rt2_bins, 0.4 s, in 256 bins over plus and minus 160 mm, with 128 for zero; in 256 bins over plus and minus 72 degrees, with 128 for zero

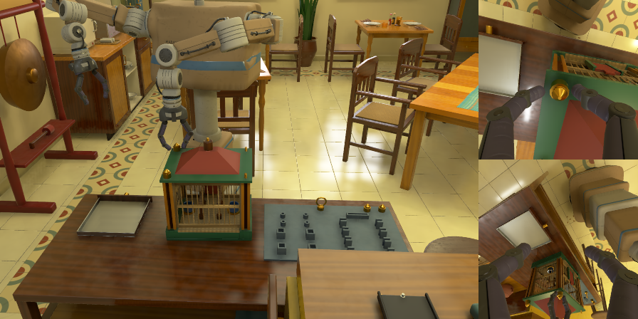R 325 -304 359, 7 24 -97, -96 26 0, 69, tips 0 -43 146, 0 42 147. L 402 55 250, 0 0 -100, -50 87 0, 33, tips 0 25 146, 0 -25 147. Base. Camera 1515 664 854, -84 -29 -47, -32 95 -1

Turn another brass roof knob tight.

0 128 128 128 128 128 128 115 128 128 128 128 128 128 128 128 128 128 128 197 207 128 125 128 128 132 128 128 128 128
